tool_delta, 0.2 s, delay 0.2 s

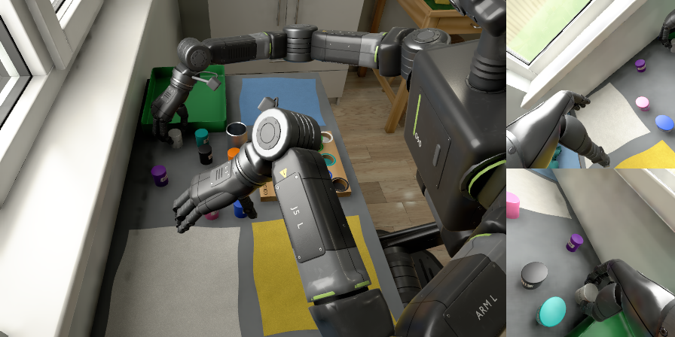R -211 649 714, 0 100 0, -74 0 -68, 28, tips 15 24 124, 24 66 126, 6 67 125, -10 40 62, -21 40 56. L -59 510 358, 0 100 0, 100 0 2, 96, tips 15 12 123, 21 -106 124, 4 -106 125, -13 -107 122, -28 -104 102. Base. Camera 687, 0 74 67, 100 0 0

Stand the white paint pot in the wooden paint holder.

R500499498500500500485t501512498i499493498m500495498r500501495l500501496 L500500500
